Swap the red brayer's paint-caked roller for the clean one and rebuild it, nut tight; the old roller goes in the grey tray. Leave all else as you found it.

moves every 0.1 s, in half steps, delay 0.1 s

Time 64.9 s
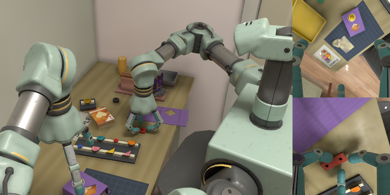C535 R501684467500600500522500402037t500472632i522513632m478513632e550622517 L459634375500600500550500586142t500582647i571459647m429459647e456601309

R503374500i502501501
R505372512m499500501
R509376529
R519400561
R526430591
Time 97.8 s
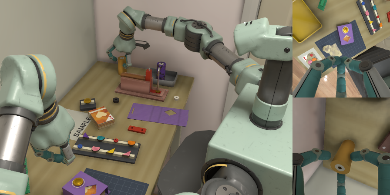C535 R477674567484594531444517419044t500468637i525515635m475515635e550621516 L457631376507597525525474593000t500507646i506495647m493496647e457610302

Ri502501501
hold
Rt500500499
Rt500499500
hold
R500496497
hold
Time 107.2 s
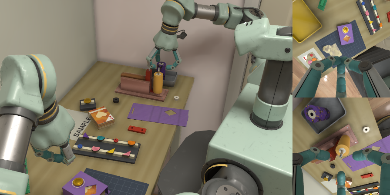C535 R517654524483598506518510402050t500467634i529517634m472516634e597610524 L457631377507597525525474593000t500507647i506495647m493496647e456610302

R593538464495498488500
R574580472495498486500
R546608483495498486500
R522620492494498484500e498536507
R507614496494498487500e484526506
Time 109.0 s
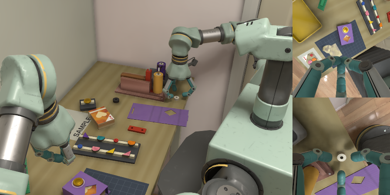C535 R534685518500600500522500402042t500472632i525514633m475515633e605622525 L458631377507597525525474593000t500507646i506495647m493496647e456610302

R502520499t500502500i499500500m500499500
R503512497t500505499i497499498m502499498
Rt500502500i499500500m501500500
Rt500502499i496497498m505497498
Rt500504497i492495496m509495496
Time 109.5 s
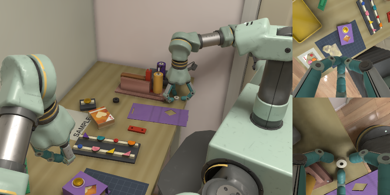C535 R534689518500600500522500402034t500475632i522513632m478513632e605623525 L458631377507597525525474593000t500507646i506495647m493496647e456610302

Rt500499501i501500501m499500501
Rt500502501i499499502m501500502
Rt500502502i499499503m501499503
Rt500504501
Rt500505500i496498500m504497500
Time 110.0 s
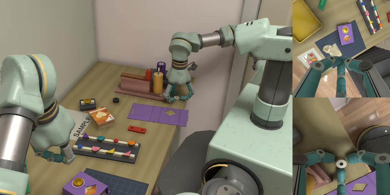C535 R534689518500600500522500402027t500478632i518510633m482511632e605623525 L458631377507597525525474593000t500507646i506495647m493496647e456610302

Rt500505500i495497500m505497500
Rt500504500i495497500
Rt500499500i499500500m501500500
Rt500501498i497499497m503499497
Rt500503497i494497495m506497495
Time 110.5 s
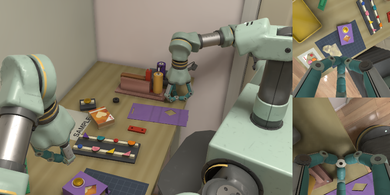C535 R534689518500600500522500402018t500482633i514508634m486508633e605623525 L458631377507597525525474593000t500507646i506495647m493496647e456610302

Ri495497496m505497496
hold
hold
R502490499m504498498
R502480499
R502462499
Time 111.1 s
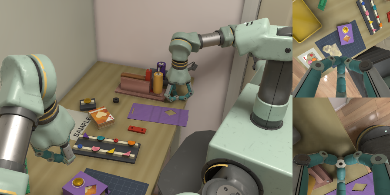C535 R534689518500600500522500402016t500483632i514507632m486507632e605623525 L458631377507597525525474593000t500507646i506495647m493496647e456610302

R502446499
R502420499
R502396499
R499380498
R492374499
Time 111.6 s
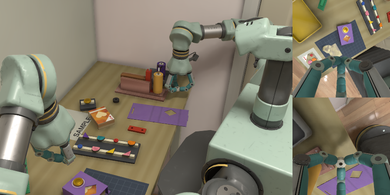C535 R535676518500600500522500402016t500483632i514507632m486507632e605619525 L458631377507597525525474593000t500507646i506495647m493496647e456610302

R471382509
R445398519e437434491
R423428527
R416458531500500500500
R429482528
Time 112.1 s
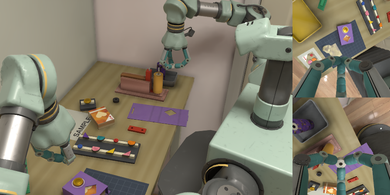C535 R527653521500600500522500402016t500483632i514507632m486507632e596607523 L458631377507597525525474593000t500507646i506495647m493496647e456610302

R450494519
R474496510
hold
hold
hold
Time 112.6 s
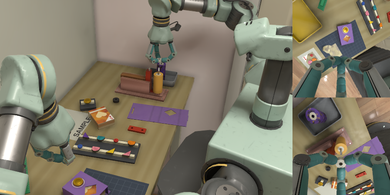C535 R516651525500600500522500402016t500483632i514507632m486507632e586604522 L458631377507597525525474593000t500507646i506495647m493496647e457610302

hold
R502508499
R503518497
R503526497m504497498
R503528497
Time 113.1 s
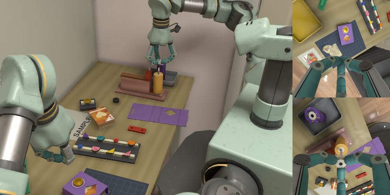C535 R516653525500600500522500402016t500483632i514507632m486507632e586604522 L457631376507597525525474593000t500507646i506495647m493496647e457610302

R503526497
R503522497
R502518499
R502520499
R502528499
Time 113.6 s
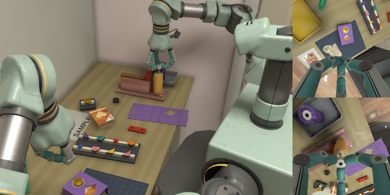C535 R516659525500600500522500402016t500483632i514507632m486507632e586608523 L458631377507597525525474593000t500507646i506495647m493496647e457610302

R502532499
R502530499
R502524499
hold
R502506499
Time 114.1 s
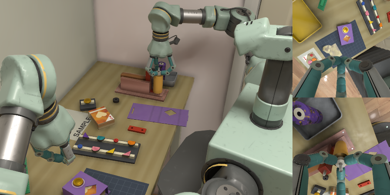C535 R516665525500600500522500402016t500483632i514507632m486507632e587611524 L458631377507597525525474593000t500507646i506495647m493496647e457610302

hold
hold
hold
Lt500495498
hold
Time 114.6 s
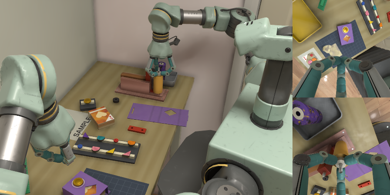C535 R516666525500600500522500402016t500483631i514507632m486507632e587612524 L458631376507597525525474593000t500507647i506495647m493496647e457610302

hold
R502498499t500502499i497498499m503498498 Lt500496498
Rt500501500i499500500m501499500
Rt500499500i501501500m499501500
R502496499t500497500i502501500m498501500
R502486499t500496500i503502500m497502500
R502472499t500494500i505503500m494503500
R502452499t500489501i511506500m489507500
R502438496i510506500
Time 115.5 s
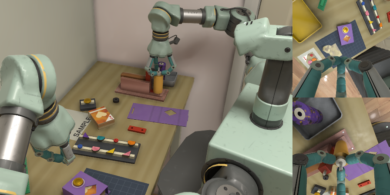C535 R516664525500600500522500402025t500478632i517509632m483509632e587611524 L457631377507597525525474593000t500507647i506495647m493496647e456610302

R499434480
R493440458
R482460425i501501501
R474478398
R470494380
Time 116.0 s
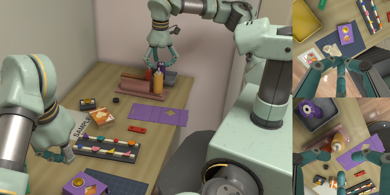C535 R514652519499600500522501402046t500469633i527515632m474515632e584604522 L458631377507597525525474593000t500507647i506495647m493496647e457610302

R467498374e438488487
R468498372
R469498370
R470500372
R470506375
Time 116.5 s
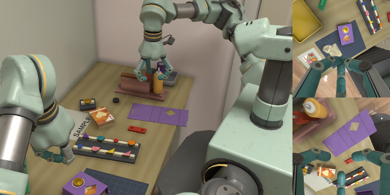C535 R507652492500600501522501402046t500469633i527515633m473515632e572602519 L457631376507597525525474593000t500507647i506495647m493496647e456610302

R471530385
R475558402
R483590432
R493610461
R500616484
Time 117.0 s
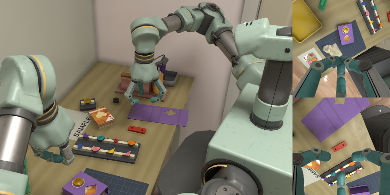C535 R501660469500600501522501402046t500469633i527515633m473515632e554606515 L457631376507597525525474593000t500507647i506495647m493496647e456610302

R503610495
R503584500
R503558500
R503528500
hold
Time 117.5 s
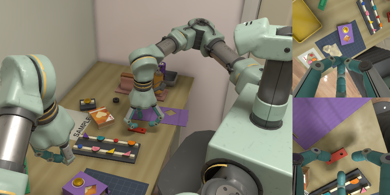C535 R501682467500600500522500402046t500469633i527515633m473515632e551619516 L457631376507597525525474593000t500507647i506495647m493496647e457610302

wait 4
R501498502
hold
hold
hold
R504504502i497499499m502499500
R504512502t500505498i491495496m508495497 Lt500497498
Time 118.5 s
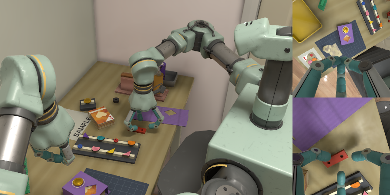C535 R500683467500600500522500402046t500469633i527515633m473515632e551620517 L457631376507597525525474593000t500507647i506495647m493496647e457610302

R504522502t500501499i497498498m503499499
R503528500t500507497i491495496m509495496
R503528500t500499501i504502502m497502502 Lt500496498
R503522500500498500500
R503512500t500497502
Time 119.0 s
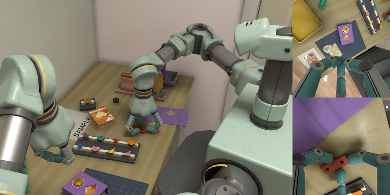C535 R501689467500600500522500402034t500473631i521512631m480512630e551623517 L457631376507597525525474593000t500507646i506495647m493496647e457610302

Rm494503504
R503506500m493504505
Rm492505506
Rm494504504
Rt500506501i497498501m503499501
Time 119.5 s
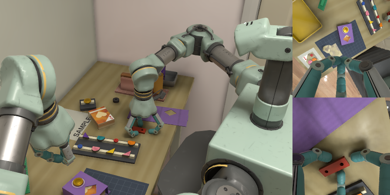C535 R501690467500600500523500403042t500471632i525515632m475514632e551624517 L457631376507597525525474593000t500507646i506495647m493496647e456610302

Rt500506500i496498500m504498500
Ri496498500
Rt500503500i496498500m504497500
Ri496498500m504498500
Rt500502500i496498500m504498500
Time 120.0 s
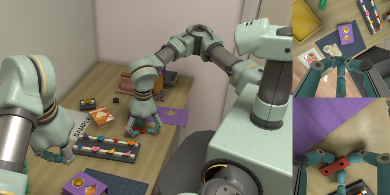C535 R501690467500600500523500403031t500477632i521512632m480512632e551624517 L457631376507597525525474593000t500507646i506495647m493496647e456610302

Rt500503500i496498500m504498500
Ri496498500m504498500
Rt500499500i500499500m500499500
Rt500501499i498498498m503498498
Rt500502498i496498497m504497497
Rt500503499i496498498m505497498
hold
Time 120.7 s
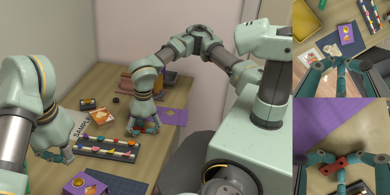C535 R501690467500600500523500403025t500478632i517510632m482510632e551624517 L457631376507597525525474593000t500507646i506495647m493496647e457610302

hold
R503490500
R503478500
R503458500
R503436500
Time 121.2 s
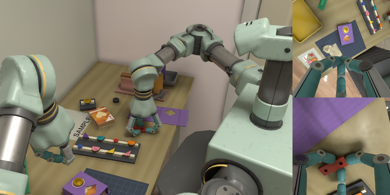C535 R501689467500600500523500403024t500478633i516509631m483510632e551624517 L457631376507597525525474593000t500507646i506495647m493496647e457610302

R502408499
R503384500500502500500i500500501m502497498
R503368503
R505364512e522412486
R513378539i500499499m502496498
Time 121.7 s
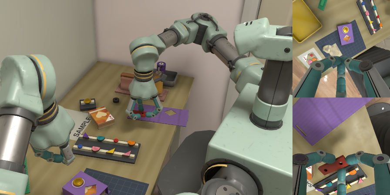C535 R501670468500600500522500402024t500478633i516509632m483510632e552612516 L457631376507597525525474593000t500507646i506495647m493496647e457610302

R522400571
R530434601
R536464620
R538488632t500503498
R539496633500502500500
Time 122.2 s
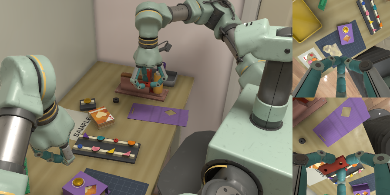C535 R505650483500600500522500402024t500478633i516509632m483510632e566600517 L457631376507597525525474593000t500507646i506495647m493496647e457611302

R538498634i499499500
R538498632t500504498m503495497
R535498626
R533498614
R525498590
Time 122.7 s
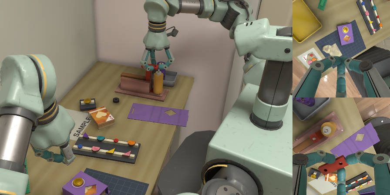C535 R512650512500600499521499402024t500478633i516509632m483510632e582603521 L458631376507597525525474593000t500507646i506495647m493496647e457611302

R519498561
R510498533
hold
hold
hold
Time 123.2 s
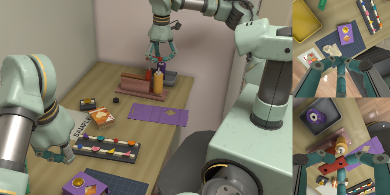C535 R516650525500600500521500402024t500478633i516509632m483510632e586603522 L458631377507597525525474593000t500507646i506495647m493496647e457611302

hold
hold
R502496496
R500496494
hold
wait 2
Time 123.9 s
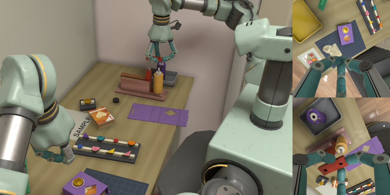C535 R516650525500600500521500402024t500478633i516509632m483510632e586603522 L458631377507597525525474593000t500507646i506495647m493496647e457611302

R502498499
Lt500495498
R502504499501500502500
R503514497502502506500
R503526497502502509500 Lt500496498
R503536497502502509500
R503536497502502509500
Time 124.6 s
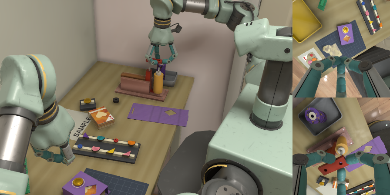C535 R516653525497600501520502402024t500478633i516509632m483510632e587605523 L458631376507597525525474593000t500507647i506495647m493496647e457611302

R503528497
R502520499
R502518499
R502518499
R502516499
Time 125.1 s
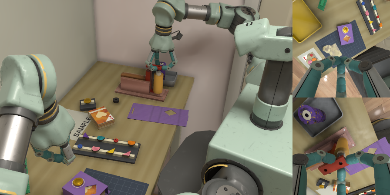C535 R516659525494600502519503402024t500478633i516509632m483510632e590610524 L458631377507597525525474593000t500507647i506495647m493496647e457611302

R502516499
R502518499
R502514499
R502508499
hold
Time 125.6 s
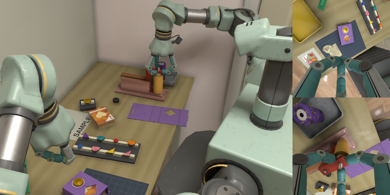C535 R516663525494600502519503402024t500478633i516509632m483510632e590612524 L458631377507597525525474593000t500507647i506495647m493496647e457611302

hold
R502500499t500503498i499500500m502496498
R502498499t500501499i499500500m501499499
Rt500499500i501500500m499500500
R502496499t500498500i502501500m498501500
R503486497t500496500i504502500m497502500
R502472496t500495500i504502500m496502500
R499452496t500493500i509505500m492504500
R493438495500498500500
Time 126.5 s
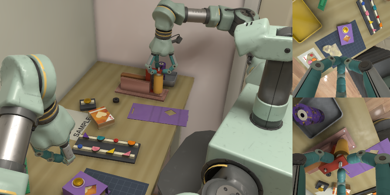C535 R516662525494600502519503402031t500474632i519511632m480512632e590611524 L458631377507597525525474593000t500507647i506495647m493496647e457611302

R468442488500494500500
R439456479499490498500
R407476467500480497500
R388488460500470497500
R378496455500462497500
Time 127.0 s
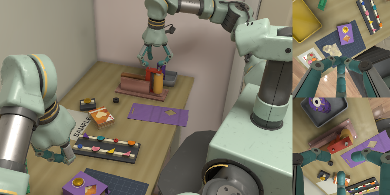C535 R507652522494600501525502403045t500469632i527515632m473515632e580605522 L458631377506597525525474593000t500507647i506495647m493496647e457611302

R377502456500460497500
R382522457500458497500
R395546462502458499500
R424580471502458499500
R453604483502460499500
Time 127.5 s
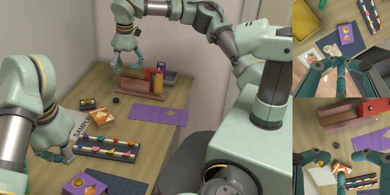C535 R481655512498600500552501415046t500469632i527515632m473515632e553603513 L457631376507597525525474593000t500507647i506495647m493496647e457610302

R481616493502460499500
R496610498502460499500
R503586500500466500500
R503558500500476500500 Lt500497498
R503530500500486500500
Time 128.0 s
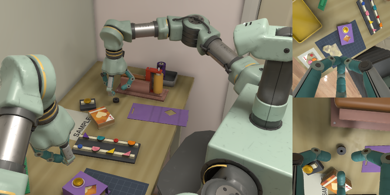C535 R474678510500600500575501434046t500469632i527515632m473515632e546615513 L457631376507597525525474593000t500507647i506495647m493496647e457611302

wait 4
Lt500496498
hold
R504498502
hold
hold
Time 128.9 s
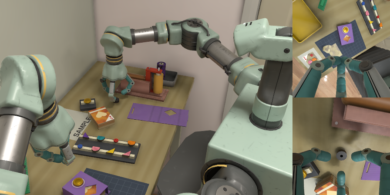C535 R474682510500600500579500439046t500469632i527515632m473515632e546618513 L457631376507597525525474593000t500507646i506495647m493496647e457611302

hold
R503504500t500503500i497499500m502499500
R503512500t500502500i497499499m503498499
R503522500t500508497i488493494m512493494
R503530500t500503499i497499499m503499499
R503530500t500500501i502501502m498501502
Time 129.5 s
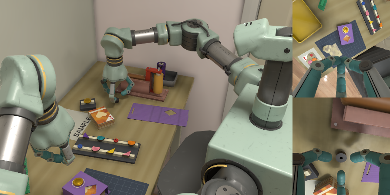C535 R475684511500600500579500439037t500472632i522513631m477513631e546619514 L457631376507597525525474593000t500507646i506495647m493496647e457611302

R503524500t500497502
R503512500500500500500
hold
R502500499
hold
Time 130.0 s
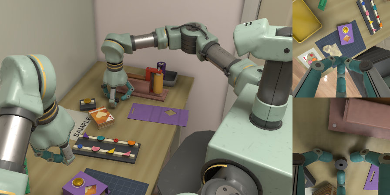C535 R475689511500600500579500439040t500472633i524514632m476514633e546622514 L457631376507597525525474593000t500507646i506495647m493496647e457611302

R502498499
Rt500506500i497498500m504498500
Rt500507500i496498500
Ri496498500m504498500
Rt500503500i496498500m504498500
Rt500502500i496498500m504498500
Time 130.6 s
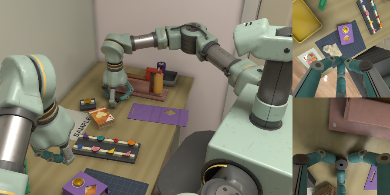C535 R475689511500600500579500439030t500479633i520512632m480512633e545622514 L457631376507597525525474593000t500507646i506495647m493496647e457611302

Rt500502500i496498500m504498500
Rt500503500i496498500m504497500
Rt500504500i496498500m504497500
Rt500500499i499499499m501499499
Rt500502498i496497497m505498497
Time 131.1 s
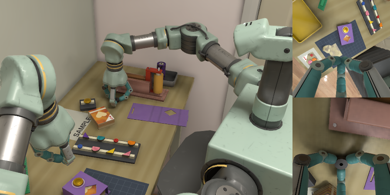C535 R475689511500600500579500439022t500482633i516510633m484509633e545622514 L457631376507597525525474593000t500507646i506495647m493496647e457611302

Rt500504496i492495494m508496494
Rt500506496i491495494m509495494
Ri492496495
hold
hold
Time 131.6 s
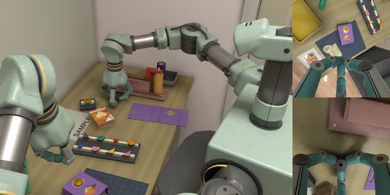C535 R475689511500600500579500439020t500482632i515509631m485509632e545622514 L457631376507597525525474593000t500507646i506495647m493496647e457611302

R503488500
R503478500
R503462500500496500500
R502446499500490500500
R502418499500480500500
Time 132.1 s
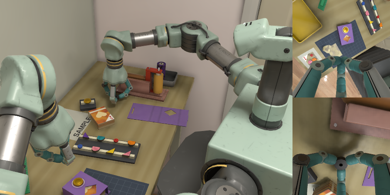C535 R475685511500600500580500440020t500482632i515509631m485509632e546620514 L457631376507597525525474593000t500507646i506495647m493496647e457611302

R502396499500472500500
R506378500500466500500
R514374504500462500500
R538382510500460500500
R564400519500460500500
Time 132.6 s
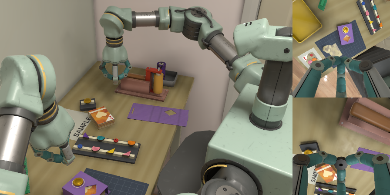C535 R476662511500600500591500459020t500482632i515509631m485509632e546607511 L457631376507597525525474593000t500507646i506495647m493496647e457611302

R593432530500460500500 Lt500495498
R612462537500460500500
R623484541499460498500i494495496m507495496
R625494542499460498500 Lt500496498
R616498539499462498500
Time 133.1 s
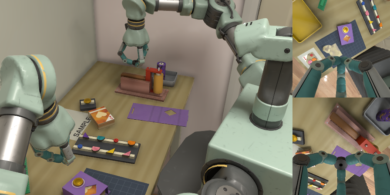C535 R497651518500600500599500488020t500482632i515509631m485509632e565598516 L458631376507597525525474593000t500507647i506495647m493496647e457611302

R607498534500464500500
R582498524500470500500
R557498517500472500500
R529498509500446500500
R514498504500414500500
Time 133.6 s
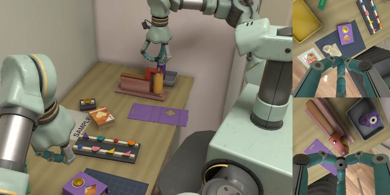C535 R515651525500600500599500514020t500481632i515509631m485509632e585600521 L458631377507597525525474593000t500507647i506495647m493496647e457611302

R504496499500390500500
R502496499500382500500
R502496499500378500500
R502498499500378500500
R502498499500376500500
